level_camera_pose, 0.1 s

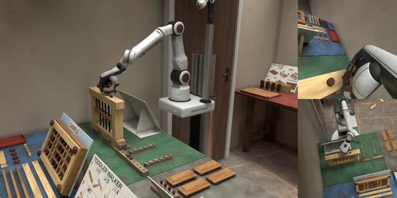R -278 497 1791, -8 100 2, -97 -8 21, 7, tips 24 45 155, 25 85 157, 9 62 97, -14 58 87, -30 57 79. Base. Camera 1595, 0 29 96, 100 0 0
R430624698492600502403492521007t500500500i500500500m500500500r500500500l500500500 B500500500

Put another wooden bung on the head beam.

R431625697492600502403492521004t500501499i500498499m500500501
